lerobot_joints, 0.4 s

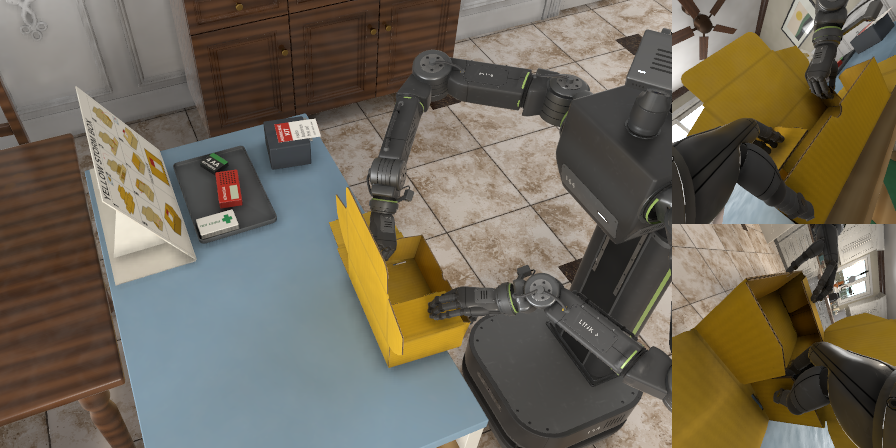R joints 91 47 -106 97 98 -30 -49, 577 -121 868, 43 -1 -90, 9 100 4, 0, tips 10 34 104, 17 44 105, 5 43 105, -10 43 102, -26 43 93. L joints 61 56 -77 130 20 -50 61, 495 92 898, 37 -21 -91, -79 44 -42, 80, tips 13 5 104, 18 -87 105, 3 -88 104, -10 -85 103, -23 -84 88. Torso joints 649. Base. Camera 1000 731 2046, -24 -62 -74, -93 37 -1
{"right_j1.pos": 91.1, "right_j2.pos": 46.9, "right_j3.pos": -105.7, "right_j4.pos": 96.9, "right_j5.pos": 97.9, "right_j6.pos": -29.9, "right_j7.pos": -48.8, "right_grip.pos": 0, "right_thumb_x.pos": 10.1, "right_thumb_y.pos": 33.7, "right_thumb_z.pos": 103.6, "right_index_x.pos": 17.2, "right_index_y.pos": 43.7, "right_index_z.pos": 104.8, "right_middle_x.pos": 5.3, "right_middle_y.pos": 42.9, "right_middle_z.pos": 104.8, "right_ring_x.pos": -10.1, "right_ring_y.pos": 42.6, "right_ring_z.pos": 102.0, "right_little_x.pos": -25.8, "right_little_y.pos": 42.6, "right_little_z.pos": 92.8, "left_j1.pos": 60.6, "left_j2.pos": 56.4, "left_j3.pos": -76.6, "left_j4.pos": 130.3, "left_j5.pos": 19.9, "left_j6.pos": -50.4, "left_j7.pos": 61.3, "left_grip.pos": 99, "left_thumb_x.pos": 12.6, "left_thumb_y.pos": 5.5, "left_thumb_z.pos": 104.3, "left_index_x.pos": 17.6, "left_index_y.pos": -86.9, "left_index_z.pos": 105.0, "left_middle_x.pos": 3.0, "left_middle_y.pos": -87.7, "left_middle_z.pos": 104.4, "left_ring_x.pos": -10.4, "left_ring_y.pos": -84.5, "left_ring_z.pos": 102.5, "left_little_x.pos": -23.5, "left_little_y.pos": -84.2, "left_little_z.pos": 87.7, "t1.pos": 648.7, "forward.pos": 0.0, "left.pos": 0.0, "turn_left.pos": 0.0}

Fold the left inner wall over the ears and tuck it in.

{"right_j1.pos": 90.6, "right_j2.pos": 46.7, "right_j3.pos": -105.6, "right_j4.pos": 96.3, "right_j5.pos": 98.6, "right_j6.pos": -30.2, "right_j7.pos": -49.4, "right_grip.pos": 0, "right_thumb_x.pos": 16.7, "right_thumb_y.pos": 64.3, "right_thumb_z.pos": 85.9, "right_index_x.pos": 16.2, "right_index_y.pos": 26.7, "right_index_z.pos": 95.8, "right_middle_x.pos": 3.8, "right_middle_y.pos": 32.9, "right_middle_z.pos": 99.6, "right_ring_x.pos": -9.6, "right_ring_y.pos": 39.6, "right_ring_z.pos": 100.7, "right_little_x.pos": -27.2, "right_little_y.pos": 41.0, "right_little_z.pos": 92.4, "left_j1.pos": 58.0, "left_j2.pos": 53.6, "left_j3.pos": -75.7, "left_j4.pos": 131.7, "left_j5.pos": 13.2, "left_j6.pos": -56.0, "left_j7.pos": 65.8, "left_grip.pos": 29, "left_thumb_x.pos": 14.4, "left_thumb_y.pos": -34.9, "left_thumb_z.pos": 102.2, "left_index_x.pos": 17.0, "left_index_y.pos": -63.3, "left_index_z.pos": 106.6, "left_middle_x.pos": 3.5, "left_middle_y.pos": -72.4, "left_middle_z.pos": 105.0, "left_ring_x.pos": -10.4, "left_ring_y.pos": -79.5, "left_ring_z.pos": 102.5, "left_little_x.pos": -23.5, "left_little_y.pos": -80.2, "left_little_z.pos": 89.7, "t1.pos": 648.2, "forward.pos": 0.0, "left.pos": 0.1, "turn_left.pos": 0.0}
